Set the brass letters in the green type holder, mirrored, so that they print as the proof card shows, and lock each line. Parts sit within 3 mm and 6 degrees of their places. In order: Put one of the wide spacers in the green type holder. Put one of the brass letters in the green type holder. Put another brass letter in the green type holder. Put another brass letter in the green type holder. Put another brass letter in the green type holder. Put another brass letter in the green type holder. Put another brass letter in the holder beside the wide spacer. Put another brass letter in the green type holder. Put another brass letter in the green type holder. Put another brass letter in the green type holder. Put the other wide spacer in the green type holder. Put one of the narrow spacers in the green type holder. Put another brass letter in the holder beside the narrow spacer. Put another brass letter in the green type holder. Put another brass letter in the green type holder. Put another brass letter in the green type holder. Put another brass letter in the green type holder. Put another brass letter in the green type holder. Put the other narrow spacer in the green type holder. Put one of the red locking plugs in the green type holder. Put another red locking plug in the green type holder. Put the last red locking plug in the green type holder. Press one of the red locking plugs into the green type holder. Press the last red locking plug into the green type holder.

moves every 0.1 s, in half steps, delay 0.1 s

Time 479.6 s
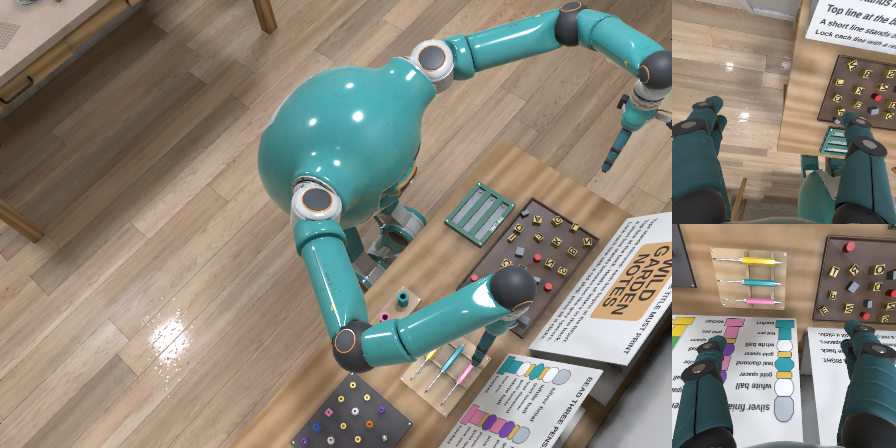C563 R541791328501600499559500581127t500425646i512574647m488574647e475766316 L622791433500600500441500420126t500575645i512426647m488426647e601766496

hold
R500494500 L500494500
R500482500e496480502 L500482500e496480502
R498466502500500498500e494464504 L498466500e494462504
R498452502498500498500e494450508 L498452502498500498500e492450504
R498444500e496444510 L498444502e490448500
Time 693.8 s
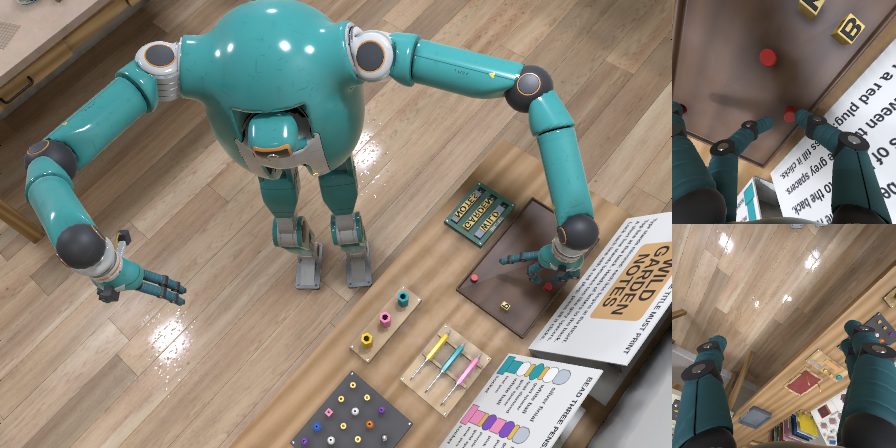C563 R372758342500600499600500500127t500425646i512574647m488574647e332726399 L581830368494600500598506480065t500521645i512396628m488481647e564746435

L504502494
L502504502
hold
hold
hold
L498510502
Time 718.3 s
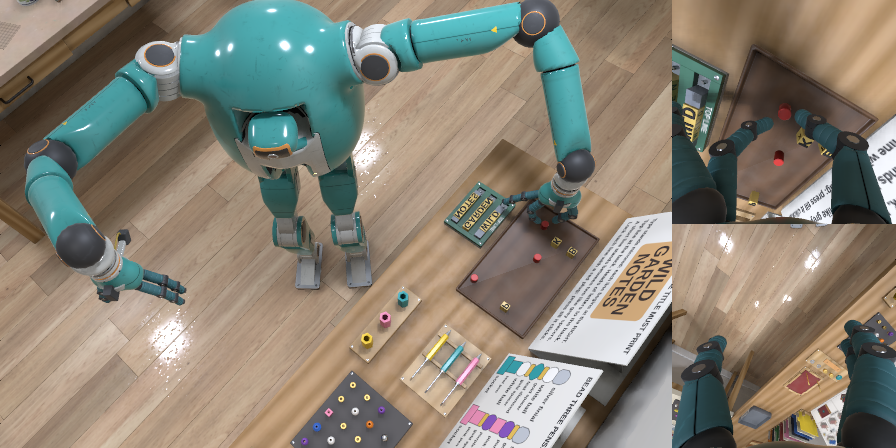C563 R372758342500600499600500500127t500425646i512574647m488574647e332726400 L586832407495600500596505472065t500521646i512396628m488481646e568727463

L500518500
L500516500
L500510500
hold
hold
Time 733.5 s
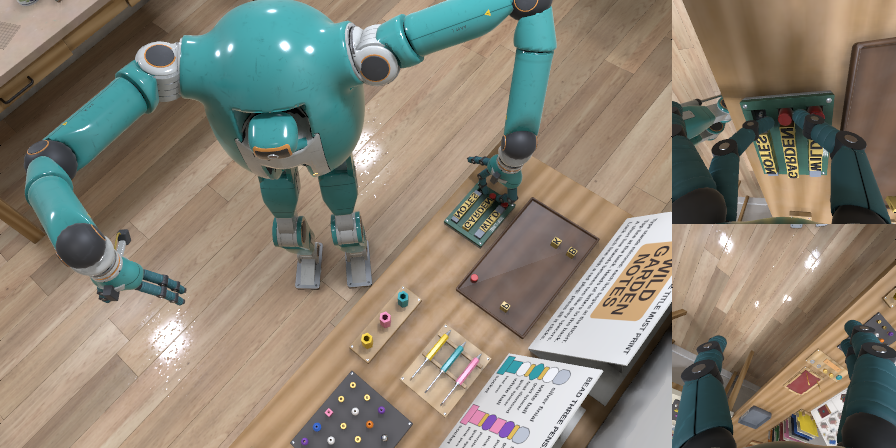C563 R372758342500600499600500500127t500425646i512574647m488574647e332727399 L558834428490599504561509421063t500519645i512396628m488481647e564714468

L500482498
L498478496
L496480486500502500500
L491488468
L483494442500504498500
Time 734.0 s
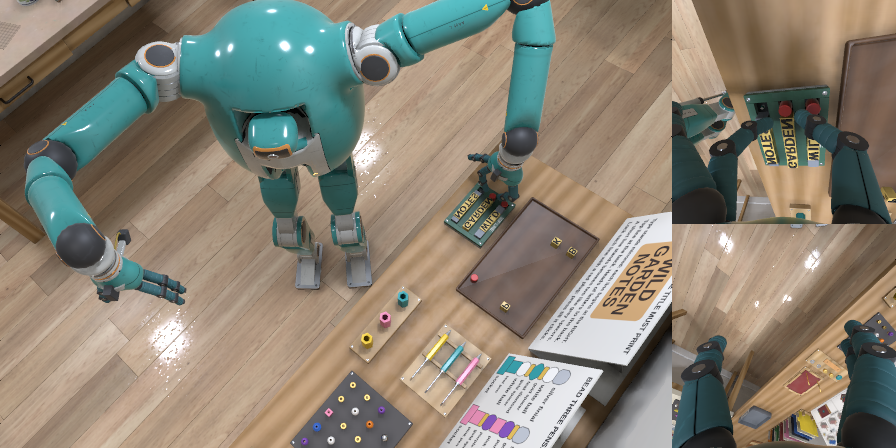C563 R372758342500600499600500500127t500425646i512574647m488574647e332726399 L557829426491599504560509420065t500521645i512396628m488481647e563713469

L473492414500508498500
L468492396500510498500
L466496391498510496500
L466502393498510496500
L466506393498510498500
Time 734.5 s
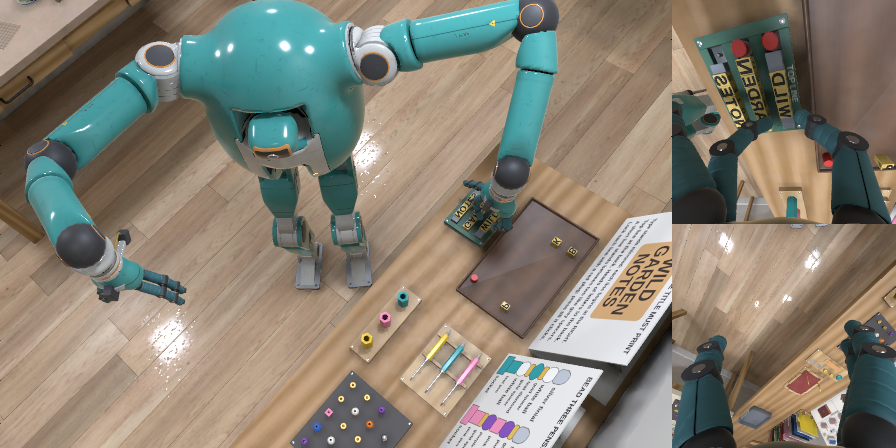C563 R372758342500600499600500500127t500425646i512574647m488574647e332726399 L549827401493600504554507416065t500521645i512396628m488481647e569732458

L468510398498510498500
L471512406498508496500
L477512424498506498500
L485508450498504498500
L492506472
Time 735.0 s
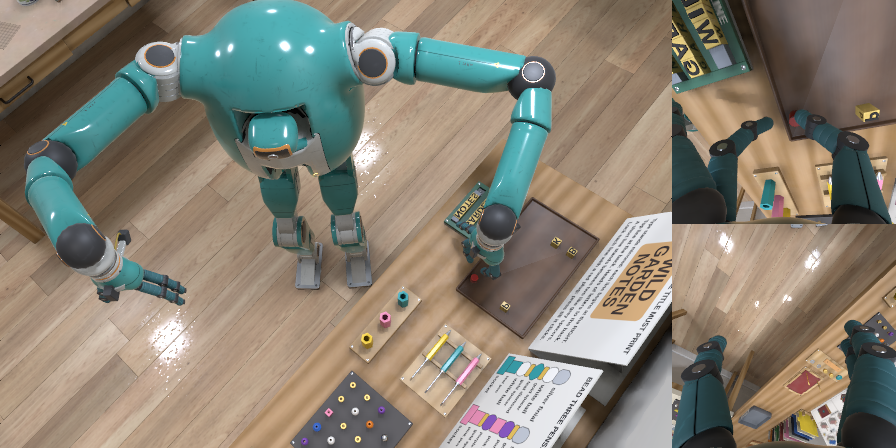C563 R372758342500600499600500500127t500425646i512574647m488574647e332727399 L542830376495600504548506412065t500521645i512396628m488481647e567750441

L496506490
L500504498500502500500
hold
L500500500500500500500
hold
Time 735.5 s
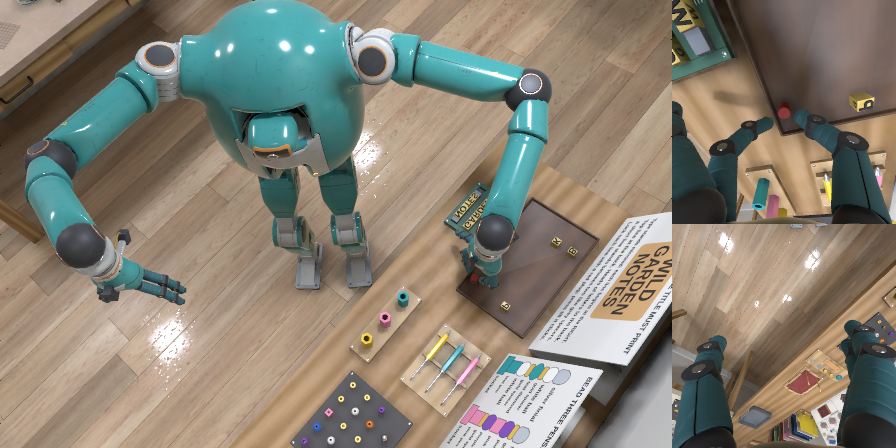C563 R372758342500600499600500500127t500425646i512574647m488574647e332726399 L541831374496600504547505412065t500521645i512396628m488481647e566751440

hold
L500510502
L500520502
L498522502
L500516500
L500510500
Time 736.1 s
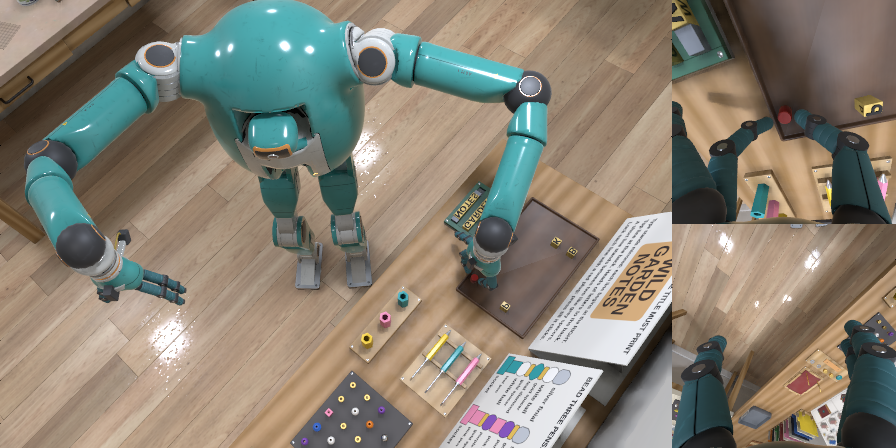C563 R372758342500600499600500500127t500425646i512574647m488574647e332727399 L541834374496600504547506412065t500521645i512396628m488481647e566753440

hold
L500500500
hold
Lt500495500m500503501
hold
Lm500504501
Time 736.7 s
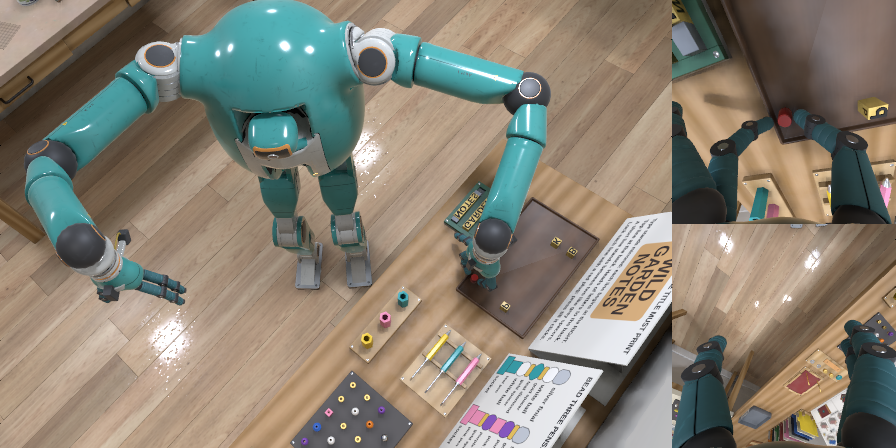C563 R372758342500600499600500500127t500425646i512574647m488574647e332727399 L541835374496600504547505412061t500517645i512396628m488482648e566754440

Lm500505500
Lm500506499
Lm500506499
Lm500507498
Lt500499500m500507498
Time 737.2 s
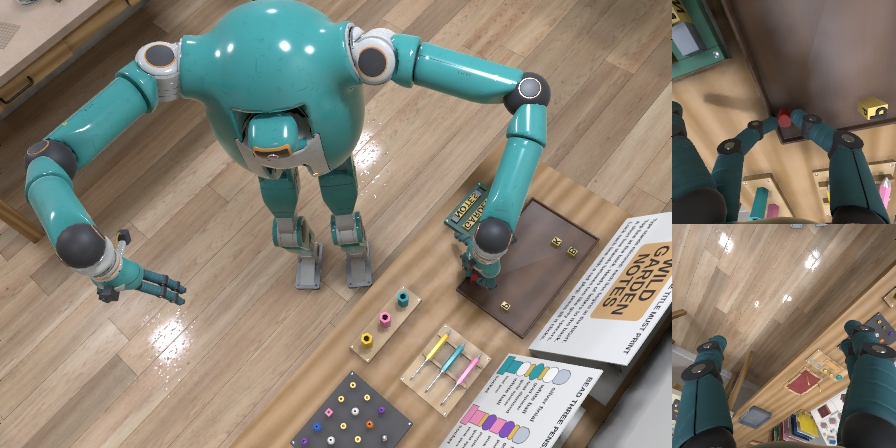C563 R372758342500600499600500500127t500425646i512574647m488574647e332727399 L541835374496600504547505412057t500517646i512396628m488488648e566754440

Lt500497499m500508497
Lt500496499m500508497
Lt500494498
Lt500493497
hold
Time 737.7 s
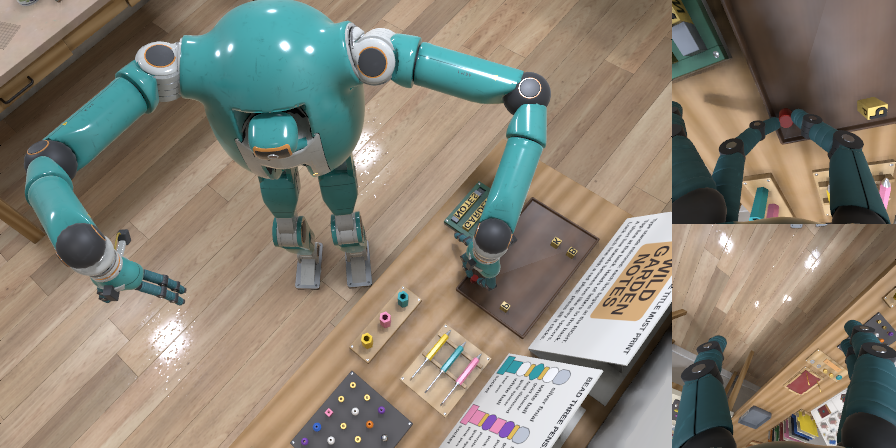C563 R372758342500600499600500500127t500425646i512574647m488574647e332727399 L541835374496600504547505412056t500516646i512396628m488489647e566754440

L500498500
L500488500
L500478500
L500470500
L502466506
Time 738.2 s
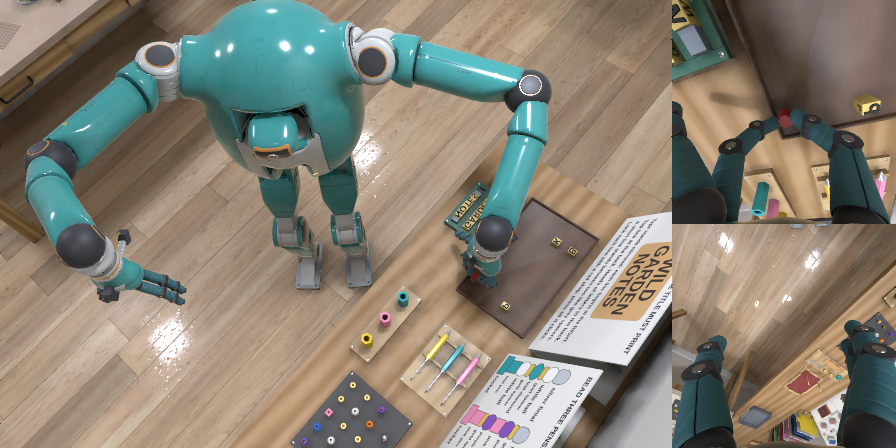C563 R372758342500600499600500500127t500425646i512574647m488574647e332727399 L541831374496600504547505412056t500515645i512396628m488488647e566751440

L504474526
L509486550
L513490582500502500500
L520488608
L522488620500502498500
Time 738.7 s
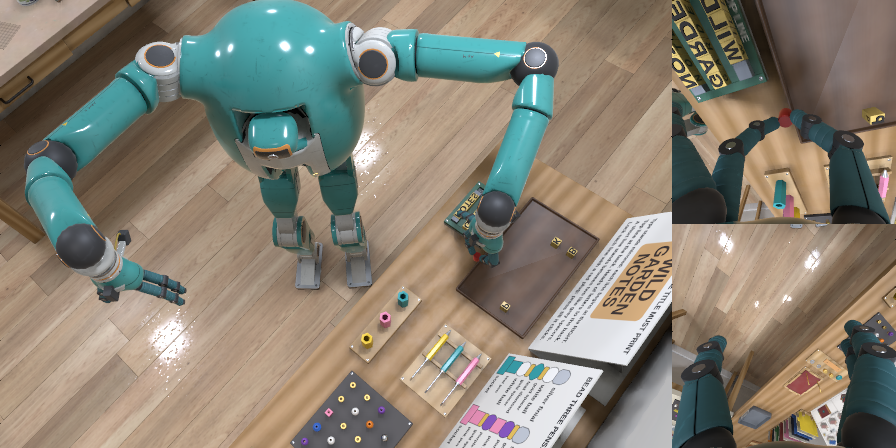C563 R372758342500600499600500500127t500425646i512574647m488574647e332727399 L544826391497600503546505411056t500515645i512396628m488488647e569737454

L520494622500502498500
L520500620500502500500
L520502618500502500500e469408551
L520504610500502500500e469428543
L518506596500502500500e470444530
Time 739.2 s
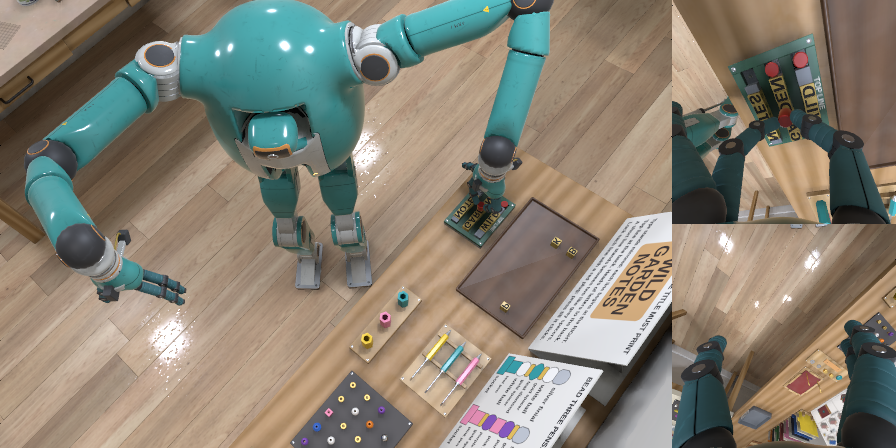C563 R372758342500600499600500500127t500425646i512574647m488574647e332726400 L550826424498600502544503410056t500515645i512396628m488488647e562711470

L511508572500502500500
L507506544
L502518520
L500528504
L500522498
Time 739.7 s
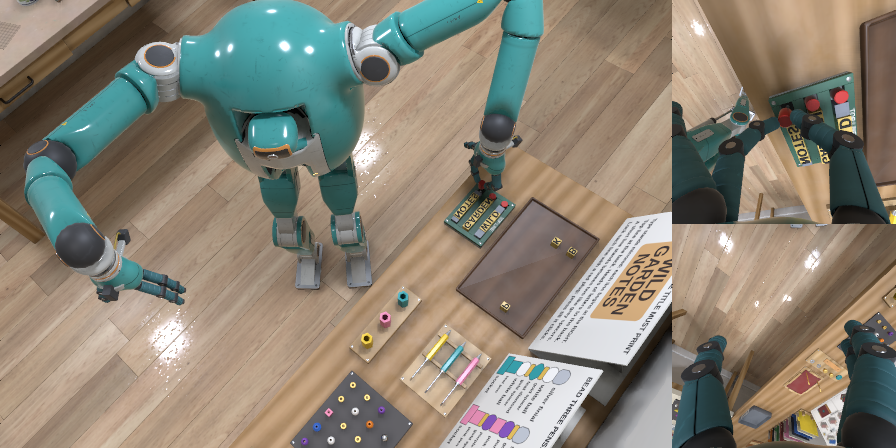C563 R372758342500600499600500500127t500425646i512574647m488574647e331726399 L551830435498600502543503410056t500515645i512396628m488488647e559706471

L500510498
hold
hold
hold
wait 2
L500500498502500502500
